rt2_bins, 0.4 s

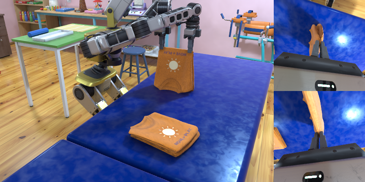R 483 75 235, 0 0 -100, -5 100 0, 6. L 320 67 234, 0 0 -100, -4 100 0, 6. Base. Camera 924 -1173 615, -48 77 -43, 85 52 -1

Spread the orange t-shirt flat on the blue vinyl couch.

0 128 133 120 128 128 128 240 128 132 120 128 128 128 242 128 128 128
